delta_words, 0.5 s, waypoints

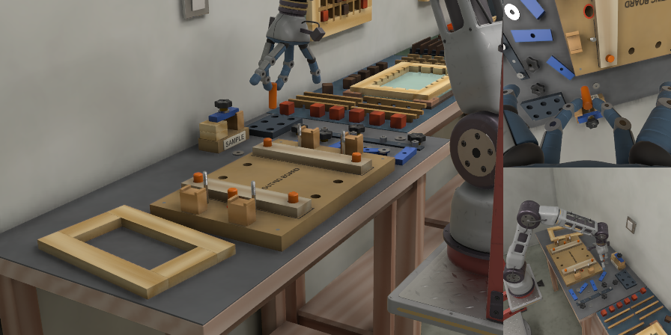R 42 402 1633, -20 98 -5, -67 -18 -72, 126, tips 19 -99 131, 18 103 128, -18 15 150, -18 -14 150. Base. Camera 531, -2 34 94, 100 5 0

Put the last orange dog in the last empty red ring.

R right 75 down 8 near 103 ccw 1t500500500i500500500m500487496r500515495 B500501500
